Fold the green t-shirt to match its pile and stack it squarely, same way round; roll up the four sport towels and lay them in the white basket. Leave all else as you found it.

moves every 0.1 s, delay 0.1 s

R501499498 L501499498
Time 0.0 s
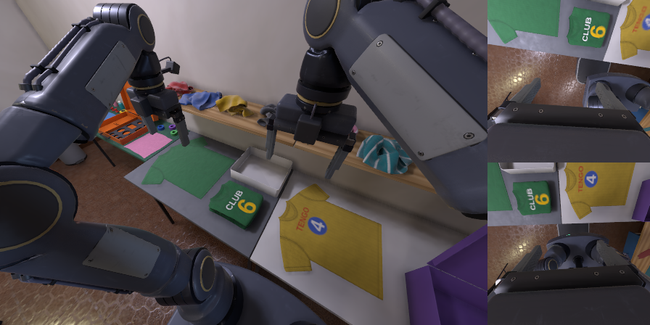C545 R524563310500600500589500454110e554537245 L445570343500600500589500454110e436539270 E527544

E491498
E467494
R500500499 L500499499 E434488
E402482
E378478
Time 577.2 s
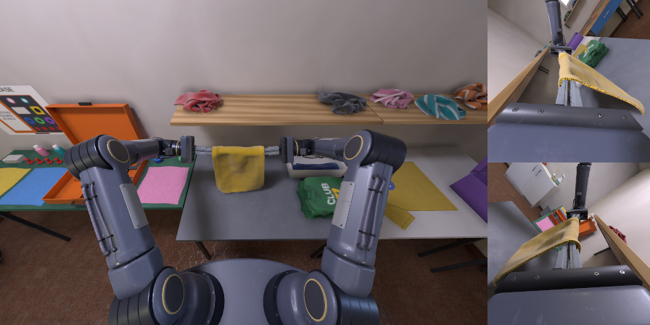C548 R516627377401512500489414550004e571570316 L463627378599512500489586450004e413572315 E500548

hold
hold
hold
hold
hold
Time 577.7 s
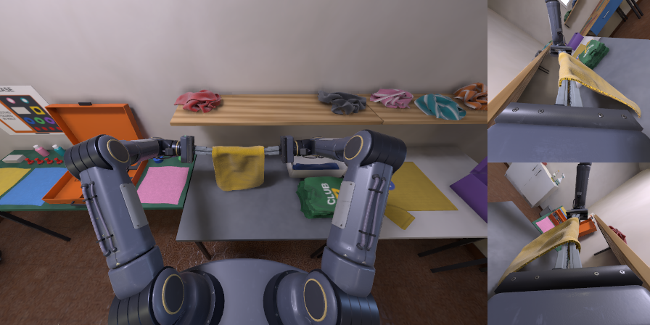C548 R516627377401512500489414550004e571570316 L463627378599512500489586450004e413572315 E500548

hold
hold
hold
hold
hold
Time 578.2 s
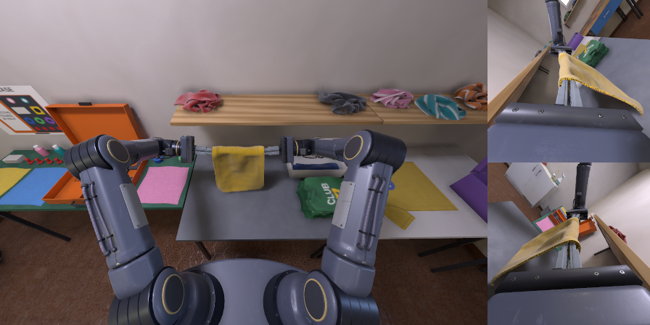C548 R516627377401512500489414550004e571570316 L463627378599512500489586450004e413572315 E500548

hold
hold
hold
hold
hold
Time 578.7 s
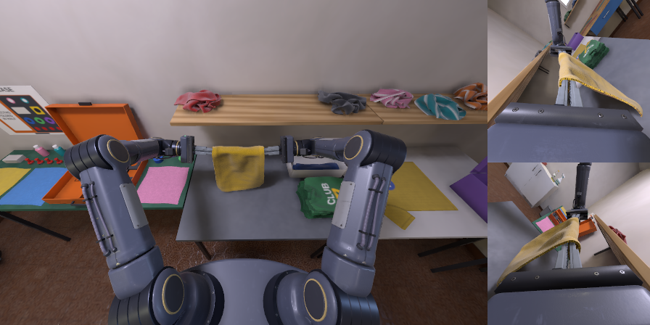C548 R516627377401512500489414550004e571570316 L463627378599512500489586450004e413572315 E500548

hold
hold
hold
hold
hold
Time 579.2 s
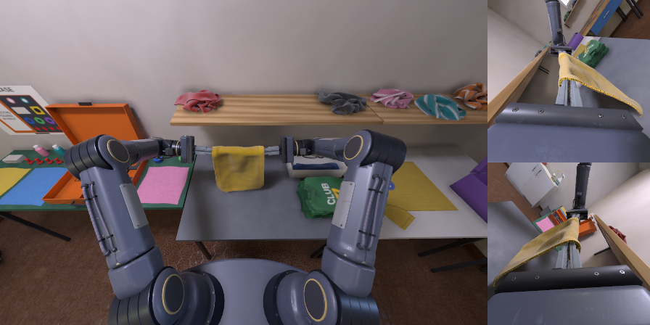C548 R516627377401512500489414550004e571570316 L463627378599512500489586450004e413572315 E500548

hold
hold
hold
hold
hold
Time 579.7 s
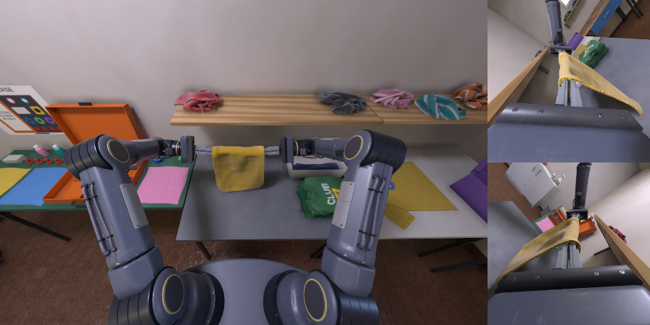C548 R516627377401512500489414550004e571570316 L463627378599512500489586450004e413572315 E500548

hold
hold
R502510466496501499500 L501510465496500501500
R504522433492502498500 L502523431492500502500
R504539423489502497500 L502539422488499503500
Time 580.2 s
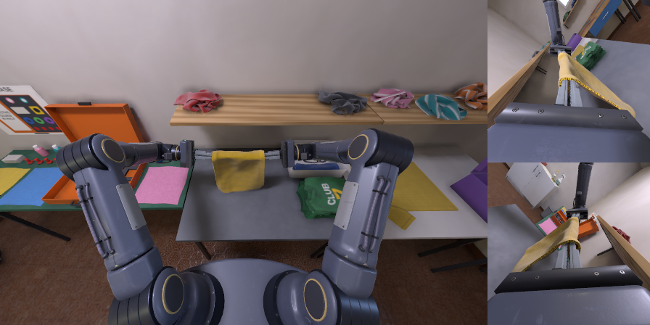C548 R517632363401513502490417555004e573564310 L464632363599513500489583445004e411566309 E500548

R503556435486501496500 L502555435485499505500
R502565449482502494500e501518515 L502564449483498506500
R502562457482503491500e497520518 L502562457482497509500
R502559459482504488500 L501559459481496512500
R502555462482505486500 L502554461482495514500
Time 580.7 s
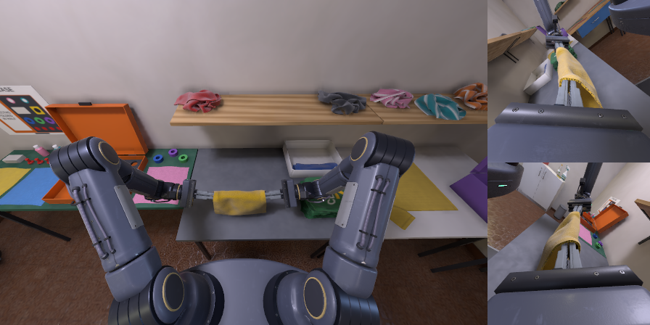C548 R517663336403526501485439578004e574572316 L465663336596526500483561422004e409573313 E500548

R502550465483506484500 L502550464483495516500
R501543470485506483500 L501544469484494518500
R501537474486506483500 L501537474486494517500
R501532477487506484500 L501531478488494516500
R502523484490506487500 L500523484490494513500
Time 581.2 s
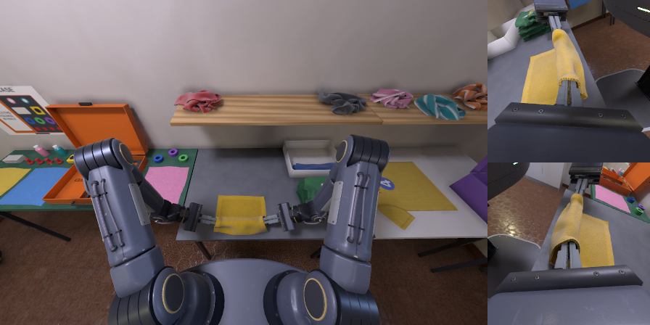C548 R518685322414551501481466592003e570576321 L466685322586551499479534408004e412576318 E500548

R501515490493504491500 L500515489493495509500
R501508494496502495500 L499508494496498505500
hold
hold
hold
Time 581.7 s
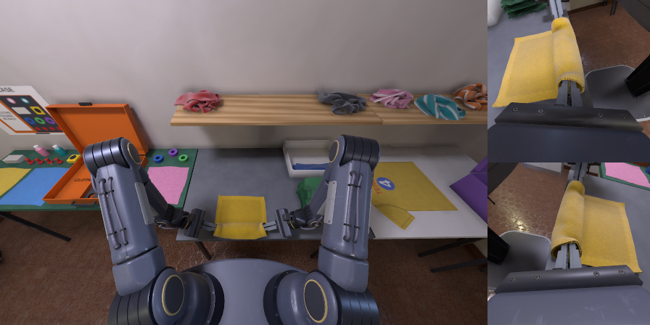C548 R518691318420560500483477596003e566577323 L466691318580560499481523404004e415577320 E500548

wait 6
R501499497498502500500 L500499497498497500500
R501498493496504499500 L500499494496496501500
R501498492495505499500 L500498492495496501500
R501498492495504499500 L500498492495495501500
R502499492495504499500 L500499492495495501500
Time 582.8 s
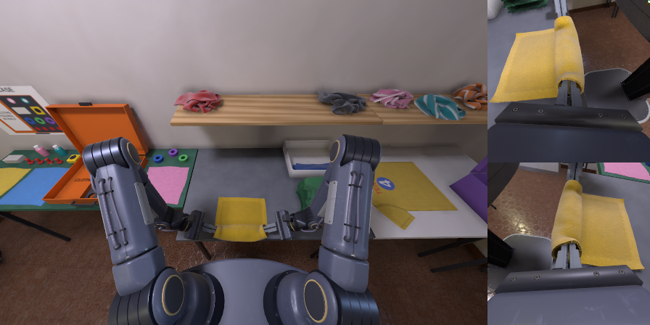C548 R518691315421561501488483598003e567577323 L466691315579561499486517402004e415577320 E500548

R502499492495504499500 L500499493495496500500
L500499496497497500500
R501499498
L499498500
L499498500500500500500
hold
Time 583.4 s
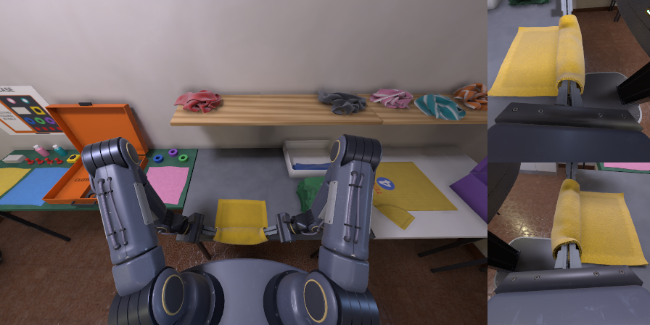C548 R518691313421562501492489599003e567577323 L466691313579562500492511401004e415577320 E500548

hold
R501500501500500499500 L500501501500500501500
R500502501499500498511 L501502501
L500501501501501501500
hold
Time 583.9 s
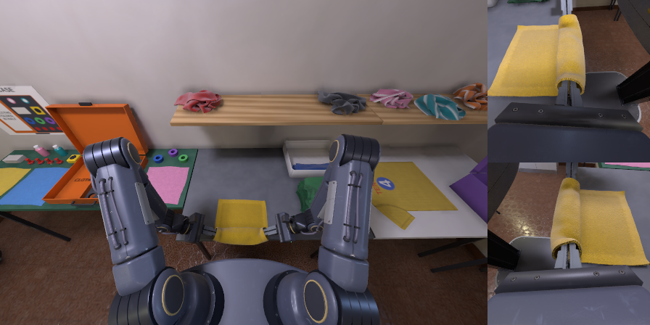C548 R518691313422563500492490599003e566577323 L467691313578562500491511401004e415577320 E500548

hold
R501500500
hold
hold
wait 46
R504499499
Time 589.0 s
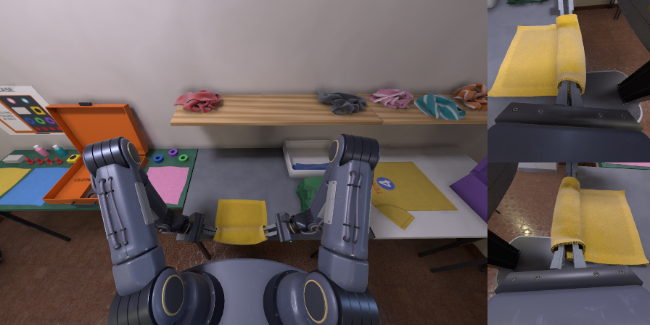C548 R518691313422563500492490599014e566577323 L466691313578563500490512401004e415577320 E500548

R508499499
R511499499
R513499499
R515497499
R516494499500500500507
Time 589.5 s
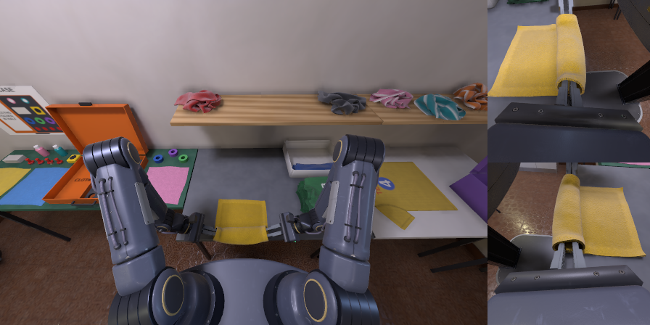C548 R523691313422563500492490599014e568576322 L466691313578563500490512401004e415577320 E500548

R514490499
R513488499500500500518
R510485500
R508485500
R504490499
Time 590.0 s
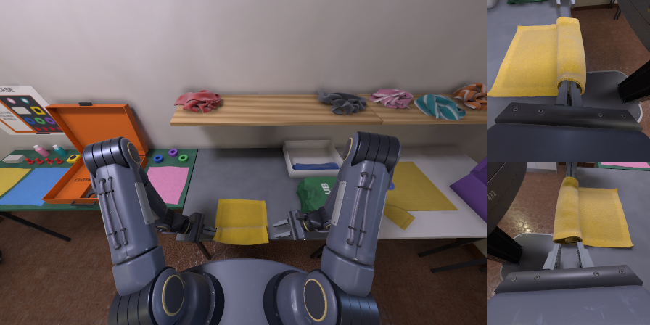C548 R531684313422563500492490599032e570569316 L466691313578563500490512401004e415577320 E500548

hold
hold
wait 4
R499499500
hold
hold
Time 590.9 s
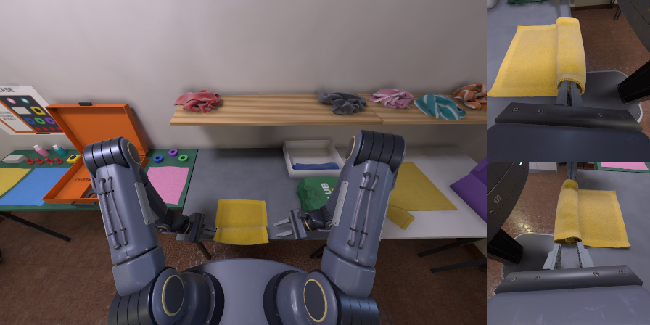C548 R531683313422563500492490599032e570568316 L466691313578563500490512401004e415577320 E500548

R500500499
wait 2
R500499499508494500503e499499499
R501498499517487500505
R501497500527479500500
R501496500534473500506
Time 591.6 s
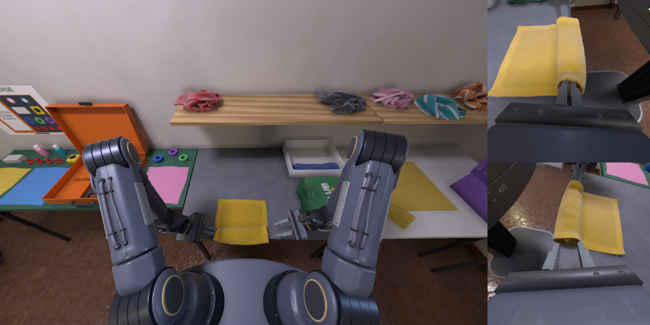C548 R531682313422563501474467591037e572567314 L466691313578563500490512401004e416576320 E500548

R502496500537470500500
R502497500537470500500
R501497500538469500500
R500497500538469500505
R500498500538470500500
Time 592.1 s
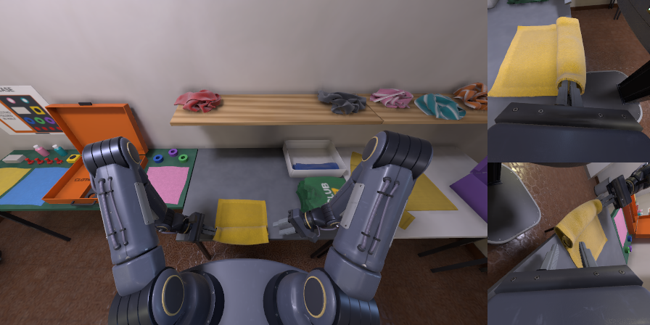C548 R532681314422563500439425523045e578566310 L466691313578563500490512401004e415576320 E500548

R500498500537470500503
R501498500538470500500
R500498500538470500500 L500500499
R500499500538469500500
R500499500537469500505
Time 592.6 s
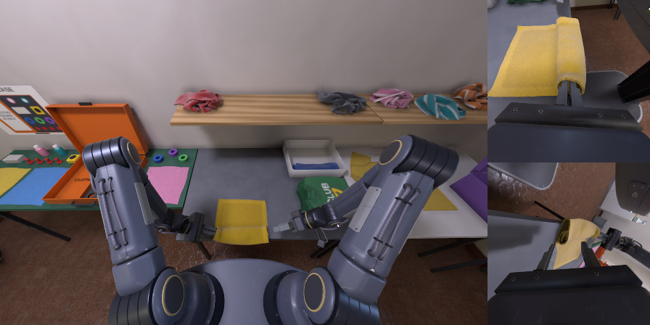C548 R532680314423563501450439438048e585566305 L466691313578563500490512401004e415576320 E500548

R500499500537469500500
R500499500537470500500
R500499500537470500500
R500499500537470500504
R500498500537470500500
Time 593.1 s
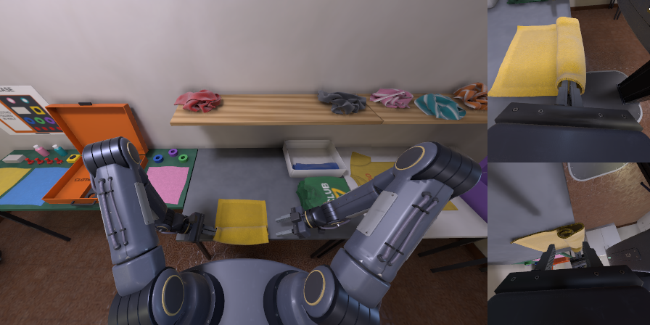C548 R532680315423563501499500400057e593567300 L466691313578563500490512401004e415576320 E500548

R500498500537469500500
R499499499537469500500
R499499499536470500503
R498499499536470500500
R498499500537470499500
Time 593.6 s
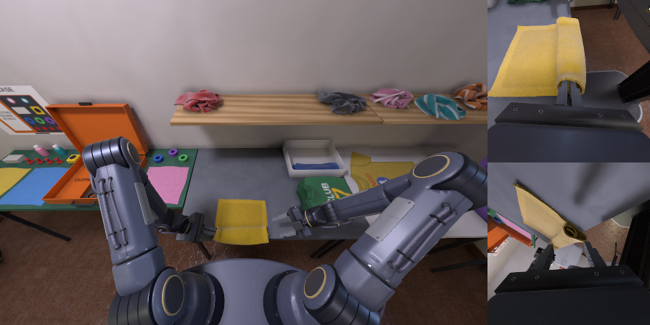C548 R531680315423564500546556431060e599569296 L466691313578563500490512401004e415576320 E500548

R498499500537469499500
R498499499537469500503
R498500500537470500500
R497500499537469500500
R494500499536469500500
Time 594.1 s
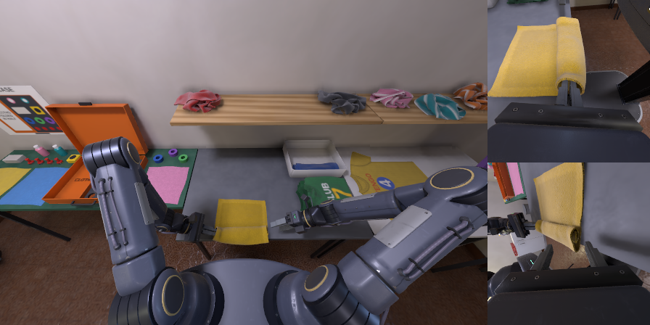C548 R530680315423564500563574524063e608575290 L466691314578563500490512401004e415576320 E500548

R493500500536470500500
R491501499537469500500
R489502499537469500500
R487504499536470499500
R485505499535470499500
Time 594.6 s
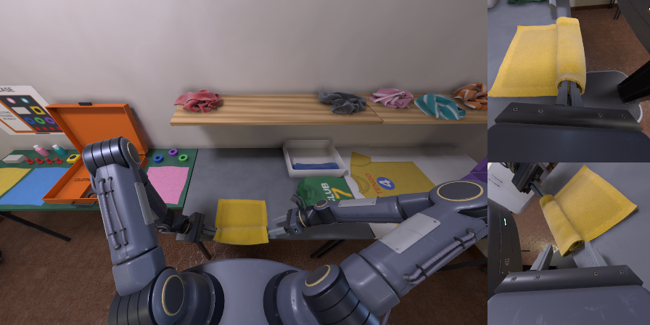C548 R526680315424564501532538587063e613582288 L466691314578563500490512401004e415576320 E500548

R485506499529475499500
R488506499520483499500
R492503499511491499500
hold
hold
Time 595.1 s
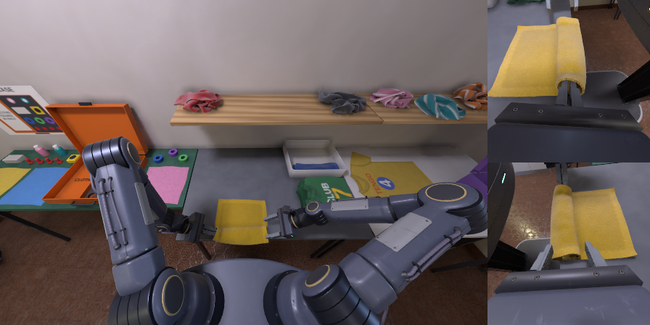C548 R519683315425566501500499600063e614589292 L466691313578563500490512401004e415576320 E500548

hold
R499501499
R497504500
R496507500
R496508500499500501500
R497509500
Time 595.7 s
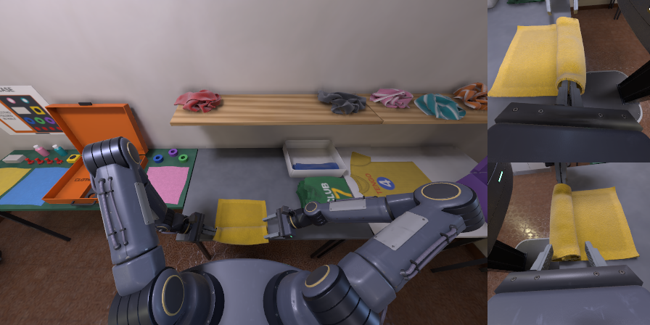C548 R518685315425566501501500600063e614593295 L466691313578563500490512401004e415576320 E500548

R499509499
R500510499
R500510499
R500508499
R500506499
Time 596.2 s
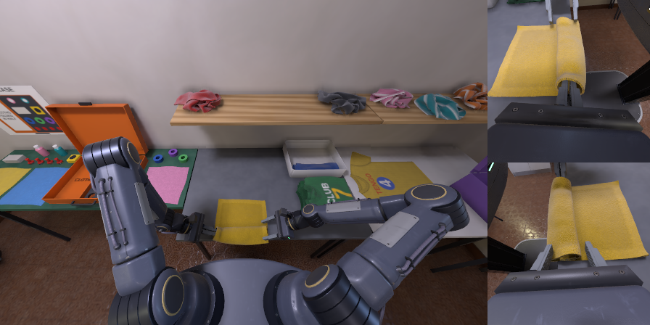C548 R518691315424565500500501600063e615598297 L466691313578563500490512401004e415576320 E500548

hold
hold
hold
hold
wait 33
R500499500501500499488
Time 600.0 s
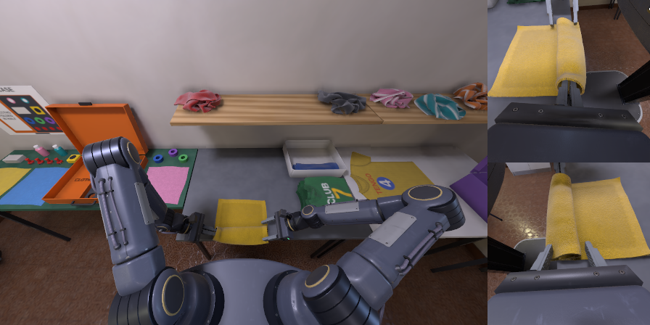C548 R518692315424565500501501600063e615599297 L466691313578563500490512401004e415576320 E500548

R500499500501500499476
hold
hold
hold
hold
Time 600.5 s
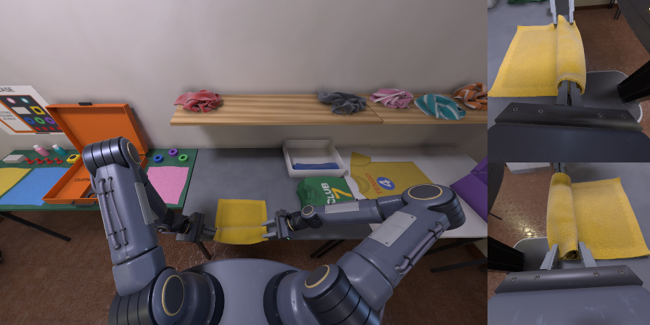C548 R518692316425566500500500600039e614598297 L466691314578563500490512401004e415576320 E500548

hold
R499500500500500500490
R499500500500500500490
R500500499500500500490
hold
R500500499501500500497
hold
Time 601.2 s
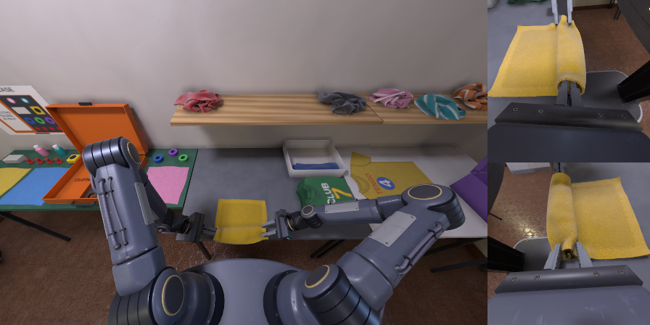C548 R518692316425566500500500600030e615598297 L466691314578563500490512401004e415576320 E500548

hold
hold
R500499500500500500490
R500499500500500500490
R500500499500500500497
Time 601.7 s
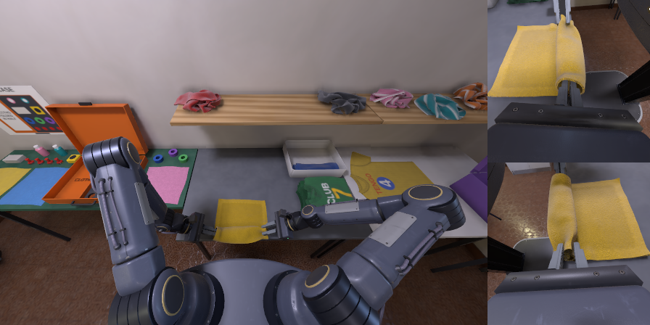C548 R518692316424566500500500600019e615598297 L466691314578563500490512401004e415576320 E500548

hold
hold
R500500499500500499491
R500500499500500499491
R501501500500500499494
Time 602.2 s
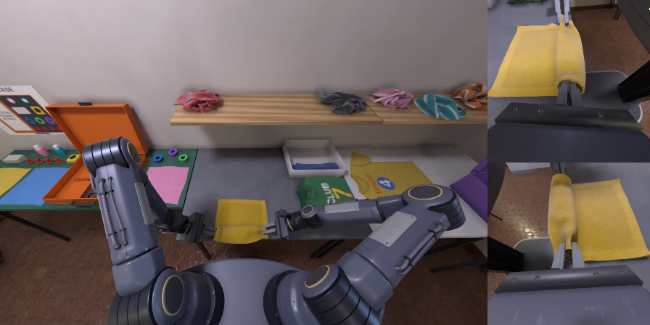C548 R518692316425566500500500600011e615598297 L466691314578563500490512401004e415577320 E500548

R501501500500500500494
R501501500500500500494
R501501500500500499495
hold
hold
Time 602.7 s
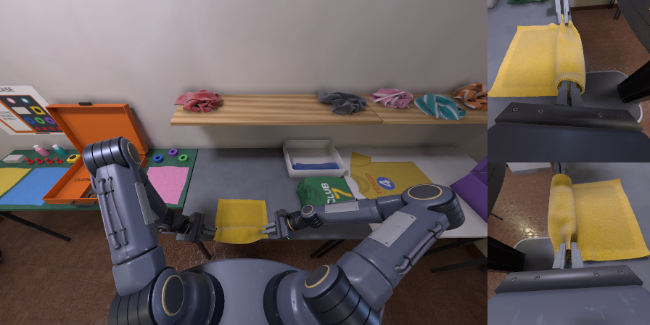C548 R518692316425566500500500600008e614598298 L466691314578563500490512401004e415577320 E500548

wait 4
L500500499499499501510
hold
L500500499
hold
L496500499
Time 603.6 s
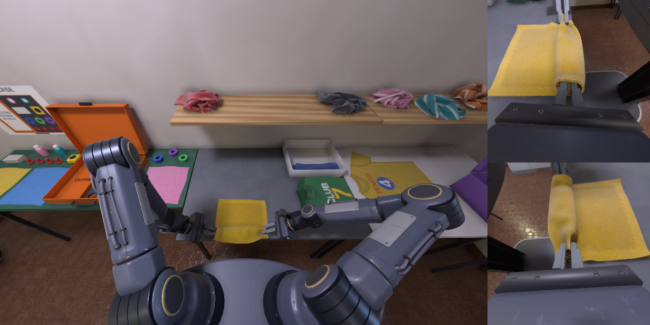C548 R518692316425566500500500600008e614598297 L466691313578563500491511401014e416576320 E500548

L492499499
L489499499
L487498499
L486496499
L485494499500500500508
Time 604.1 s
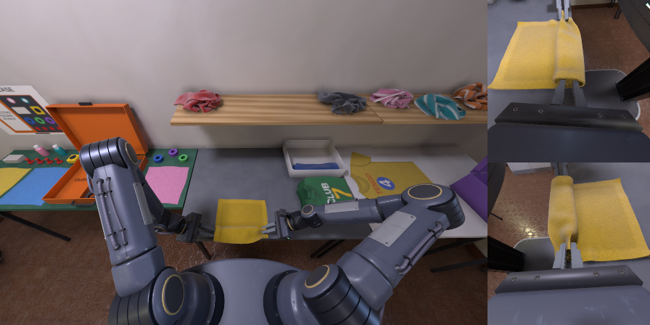C548 R518692316425566500500500600008e614598297 L462691313577563500491511401014e414576319 E500548

R500501500501501500500 L485491499
L487488499500500500519
L490485499
R501501499500500499500 L492485499
L496490499
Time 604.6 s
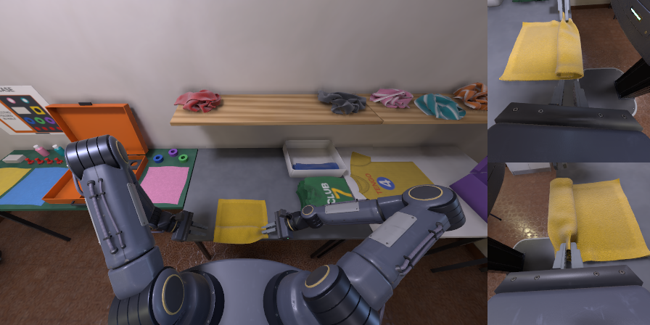C548 R518692316424565500500500600008e615598297 L455686313577563500491511401025e413570314 E500548

hold
R500501500
hold
hold
hold
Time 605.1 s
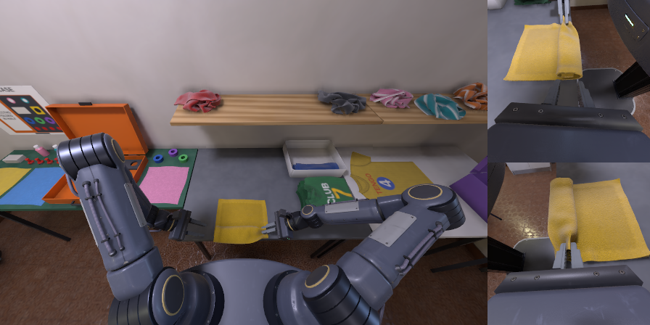C548 R518692316425566500500500600008e615598297 L454683313577563500491510401033e414568313 E500548

L500499500508506500500
L499498500517514500504
L499497499526522500500
L499496499533527500507
L498496500537529500500
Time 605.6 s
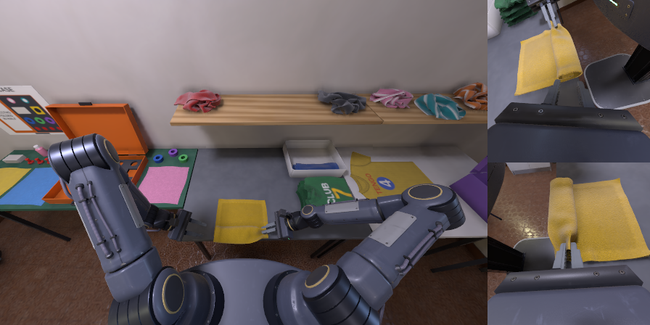C548 R518692316425566500500500600008e615598297 L453682313578563500464544418040e410567310 E500548

L498496500538530500503
L499497500537530500500
L500497500537530500500
L500498500537530500500
L499498499537530500505
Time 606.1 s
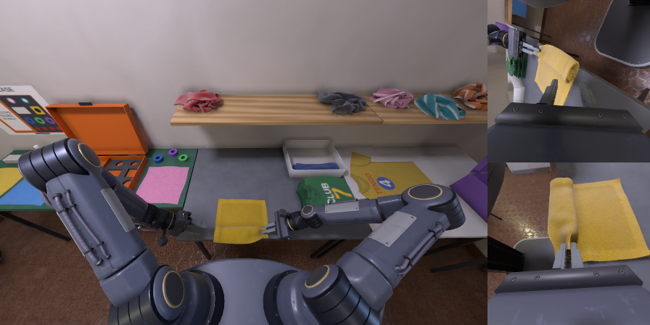C548 R518692316425566500500500600008e615598297 L453681314578563500437578494043e403566304 E500548

L499498500538530500500
L500499500537530500500
L501499500537531500500
L500499500537530500505
L500498500538530500500
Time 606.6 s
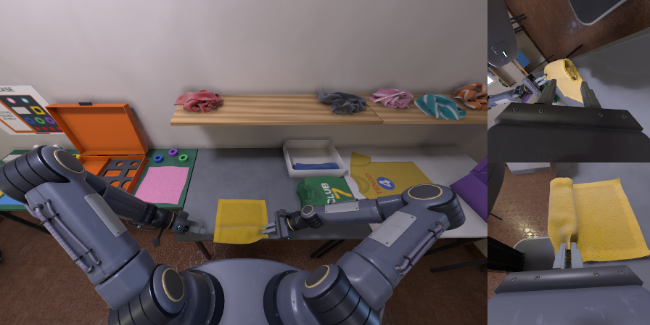C548 R518692316425566500500500600008e615598297 L453680314578563499459552575053e396567299 E500548

L500498500538530500500
L500499500537530500500
L500499500538530500504
L500499500537530500500
L500499500537530501500
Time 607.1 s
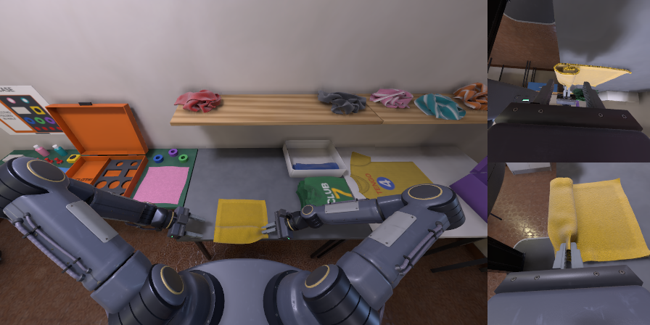C548 R518692316425566500500500600008e615598297 L453680315578563500511487598057e389570293 E500548

L500499500538531501500
L501498499537531500504
L502499500537531500500
L502499500537530501500
L501499500537530501500
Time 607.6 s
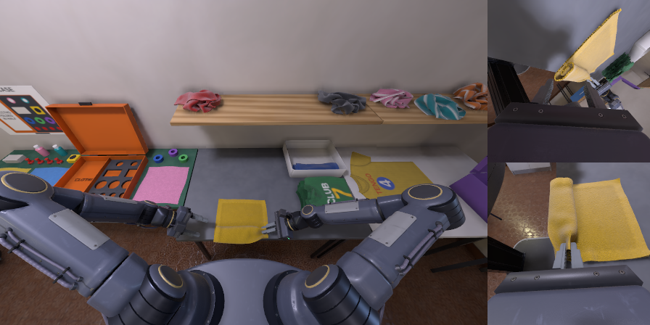C548 R518692316425566500500500600008e615598297 L453679315577564500557432547061e383573287 E500548

L502499499537530500500
L503500500537530500500
L504500500536530500503e486515489
L506500499536531500500e486517490
L508501500537531501500
